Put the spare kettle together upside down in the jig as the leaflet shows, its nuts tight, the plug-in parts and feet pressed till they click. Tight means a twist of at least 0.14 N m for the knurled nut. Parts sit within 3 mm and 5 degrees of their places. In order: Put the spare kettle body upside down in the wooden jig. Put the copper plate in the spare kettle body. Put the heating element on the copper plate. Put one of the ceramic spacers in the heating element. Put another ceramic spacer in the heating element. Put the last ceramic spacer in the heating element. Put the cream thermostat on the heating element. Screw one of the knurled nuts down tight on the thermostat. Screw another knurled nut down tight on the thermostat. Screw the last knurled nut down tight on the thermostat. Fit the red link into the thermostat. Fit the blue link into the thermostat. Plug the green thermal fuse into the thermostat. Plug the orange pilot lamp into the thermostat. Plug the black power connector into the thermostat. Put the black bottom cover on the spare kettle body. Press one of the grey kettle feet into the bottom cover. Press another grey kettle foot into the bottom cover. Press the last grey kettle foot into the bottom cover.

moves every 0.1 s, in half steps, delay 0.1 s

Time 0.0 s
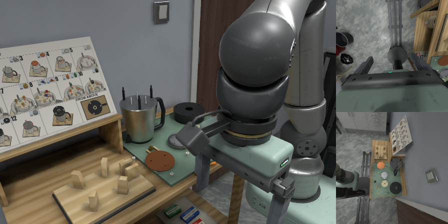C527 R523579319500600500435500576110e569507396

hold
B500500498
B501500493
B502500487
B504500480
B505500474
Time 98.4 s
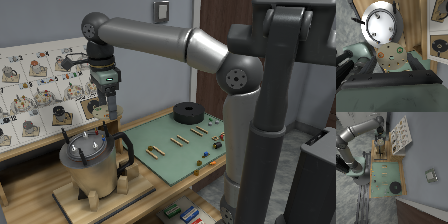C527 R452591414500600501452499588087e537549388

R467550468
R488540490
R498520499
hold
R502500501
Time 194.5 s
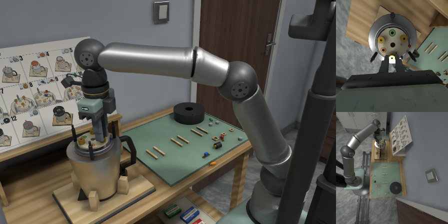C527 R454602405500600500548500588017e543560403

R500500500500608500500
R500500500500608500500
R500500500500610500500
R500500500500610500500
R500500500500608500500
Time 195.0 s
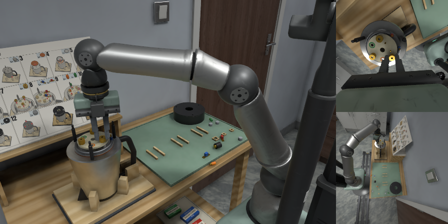C527 R454602405500600500600500502017e543561399

R500500500500608500500
R500500500500608500500e497504479
R500500500500608500500
R500500500500608500500
R500500500500602500500
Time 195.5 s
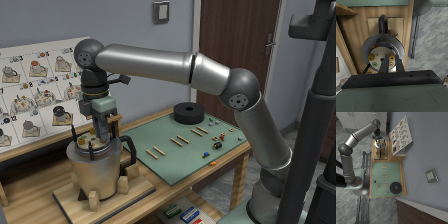C527 R454602405500600500552500415017e542562394

R500500500500562500500
R500500500500520500500
hold
hold
R500500500500454500510
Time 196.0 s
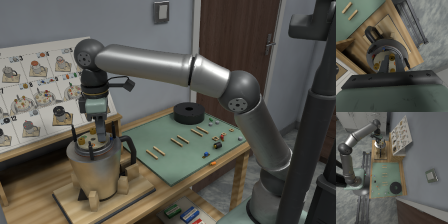C527 R454602405500600500516500401017e542562393

R500500500500406500506
R500498500500392500500
R500498500500392500500
R500498500500392500500
R500500500500392500500e501498508
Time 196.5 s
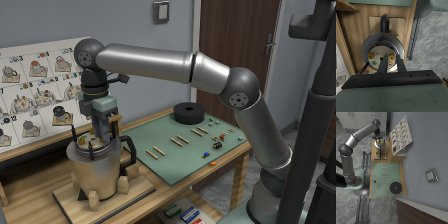C527 R454601405500600500586500449023e543561398

R500500500500392500500
R498500499500392500500
R499500502500392500500
R500500500500392500500
R500500500500392500500
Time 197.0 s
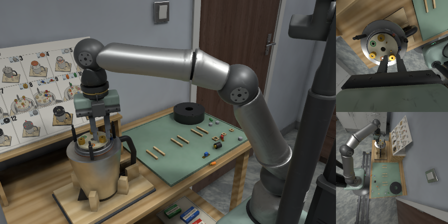C527 R454601405500600500587500549023e543560401

R500500500498392499500
R500500500500392500500
R500500500500392500500
R503500500500392500500
R500500500500390500500e500498506
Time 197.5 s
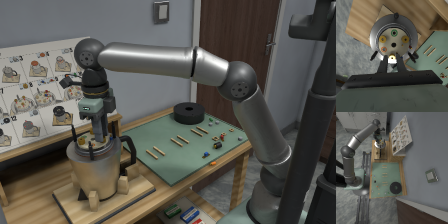C527 R454602404500600500491500600023e543560405

R500500500500390500500
R498500499500392500500
R502500501500392500500
R500500500502392501500
R499500502502392501500
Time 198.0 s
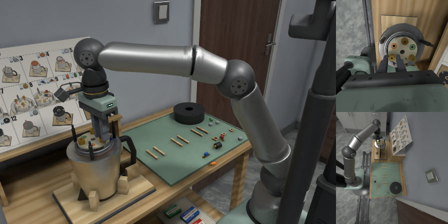C527 R454601405500600500414500551023e543560408

R500500500500392500500
R500500500500392500500
R500500500500392500500
R500500500500392500500
R500500500500392500500e500500506
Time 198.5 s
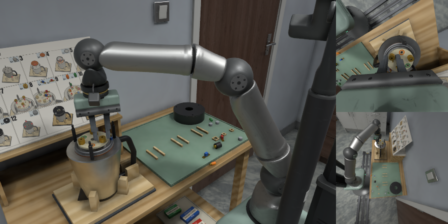C527 R454601405500600500413500451023e543560412

R500502500500392500500
R500502500500398500500
R500500500500438500500
R501500498500480500500
R500500500
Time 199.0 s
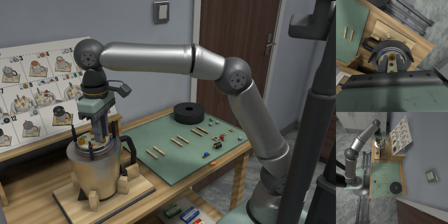C527 R454602404500600500475500403023e543560413

hold
R500500500500508500477
R500500500500546500500
R500500500500588500500
R500500500500606500500
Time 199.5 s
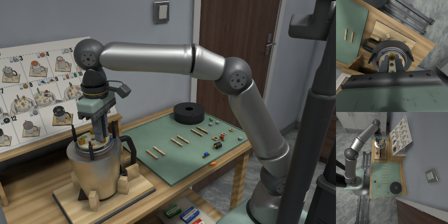C527 R454602405500600500443500418016e543560412

R500500500500608500500
R498500499500608500500
R498500499500608500500
R500500500500608500500e503500481
R500500500500608500500
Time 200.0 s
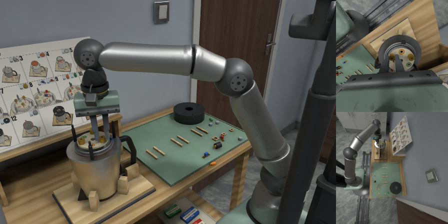C527 R454602405500600500400500498016e543560409

R498500499500608500500
R498500499500608500500
R498500499500608500500
R500500500500610500500
R500500500500608500500
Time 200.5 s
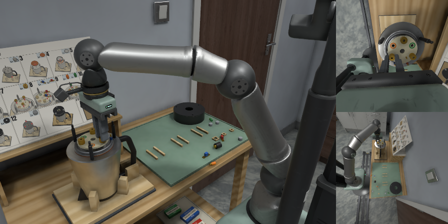C527 R454602405500600500448500585016e543560406

R500500500500608500500
R498500499500608500500
R498500499500610500500
R500500500500608500500e499504480
R500500500500608500500
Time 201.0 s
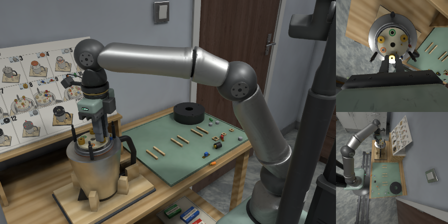C527 R454602405500600500548500588016e543560402

R500500500500608500500
R500500500500608500500
R500500500500608500500
R500500500500610500500
R500500500500610500500
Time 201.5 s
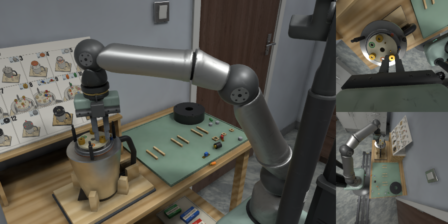C527 R454602404500600500600500503016e543561398

R500500500500608500500
R500500500500608500500
R500500500500608500500e496506478
R500500500500608500500
R500500500500600500500
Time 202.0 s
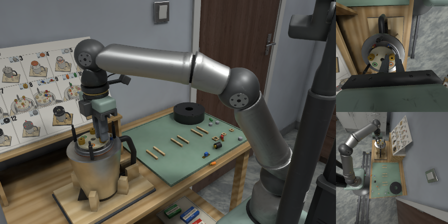C527 R454602404500600500543500410016e542562394

R500500500500562500500
hold
hold
R500500500500500500500
hold
R500500500500492500510
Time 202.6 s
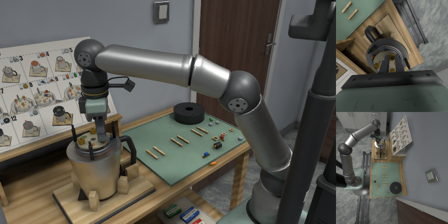C527 R454602405500600500516500401016e542563393

R500500500500454500507
R500500500500412500500
R500498500500394500500
R500498500500392500500
R500498500500392500500
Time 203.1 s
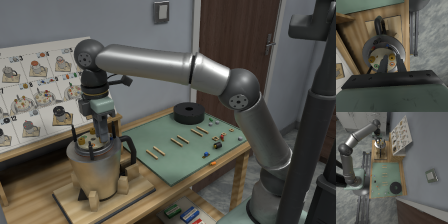C527 R454602404500600500574500433023e542561396

R500500500500392500500
R500500500500392500500
R500500500500392500500
R500500500500392500500e502498507
R500500500500392500500
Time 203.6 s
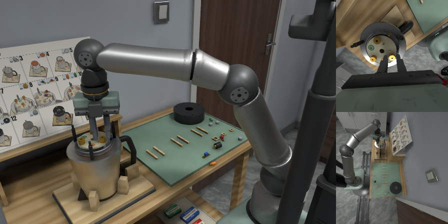C527 R454602404500600500595500530023e543561400

R500500500500392500500
R500500503500392500500
R500500500500390500500
R500500500500390500500
R500500500500392500500
